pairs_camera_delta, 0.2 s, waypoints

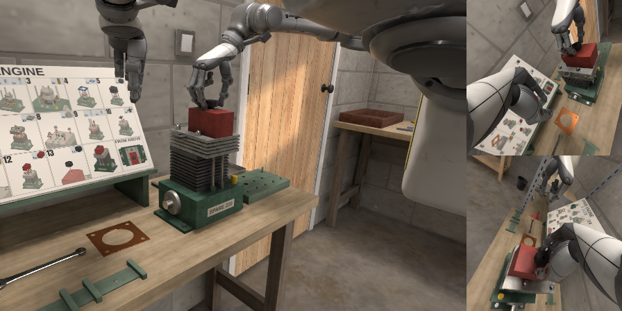R -55 -138 780, -5 95 30, -87 11 -49, 36, tips 14 24 134, 27 76 136, 6 77 136, -11 45 63. L -191 -122 597, -6 95 30, 20 30 -93, 11, tips 15 -31 134, 16 -69 135, 7 -47 80, -11 -44 72. Base. Camera 422, 6 -95 -29

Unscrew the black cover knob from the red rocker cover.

R: position x=+0 y=+1 z=-2 rotation rx=-1.6 ry=+24.4 rz=+8.0 grip=+7 thumb thumb_x=-1 thumb_y=-2 thumb_z=+0 index index_x=-1 index_y=+6 index_z=-1 middle middle_x=+0 middle_y=+3 middle_z=-1 ring ring_x=+0 ring_y=-1 ring_z=+6 | L: position x=+0 y=+0 z=+0 rotation rx=-0.1 ry=+0.0 rz=+0.0 grip=+1 thumb thumb_x=+0 thumb_y=+0 thumb_z=+0 index index_x=+0 index_y=+0 index_z=+0 middle middle_x=+0 middle_y=+0 middle_z=+0 ring ring_x=+0 ring_y=+0 ring_z=+0 | base forward=+0 left=+0 turn_left=+0.0
